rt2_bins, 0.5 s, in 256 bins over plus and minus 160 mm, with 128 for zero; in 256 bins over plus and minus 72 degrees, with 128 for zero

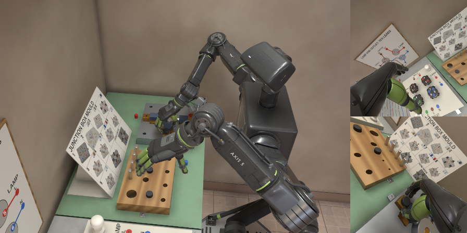R 403 -199 92, 0 -2 -100, 92 39 -1, 35, tips 15 22 124, 24 72 125, 7 72 125, -10 40 66, -21 39 60. L 351 389 472, 0 0 -100, -100 0 0, 96, tips 15 12 123, 21 -106 124, 4 -106 125, -13 -107 122, -28 -104 102. Base. Camera 278 1019 1173, 6 -77 -63, -99 -10 3

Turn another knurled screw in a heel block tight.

0 128 129 129 128 128 160 161 128 128 128 128 128 128 128 128 128 128 128 128 128 128 128 128 128 128 128 128 128 0 128 128 128 128 128 128 128 128 128 128 128 128 128 128 128 128 128 128
